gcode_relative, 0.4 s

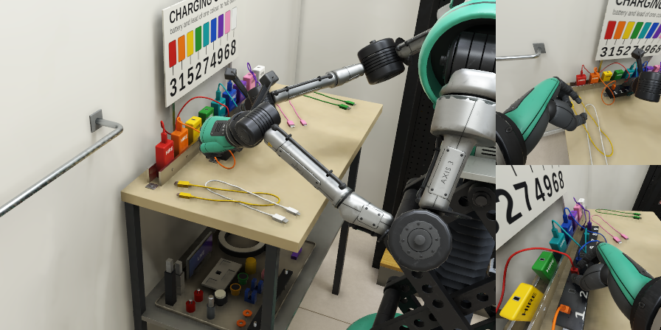R 606 -94 52, 63 -3 -78, -5 -100 0, 0, tips 16 37 124, 16 55 125, 7 45 63, -10 43 56, -21 41 51. L 475 199 167, 7 -65 -76, -100 -4 -6, 12, tips 15 -27 124, 16 -66 126, 6 -44 74, -10 -40 66, -21 -39 59. Base. Camera 17 1188 744, 33 -80 -50, -91 -40 4

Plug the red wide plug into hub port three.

T1 G91 G1 X0.9 Y-0.3 Z-4.9 A-0.9 B0.2 C1.0 S0.0
T1 M100 (thumb) 2.3 11.5 -6.9
T1 M100 (index) 3.0 -11.0 -7.0
T2 G91 G1 X0.0 Y0.0 Z0.0 A0.0 B0.0 C0.0 S12.6
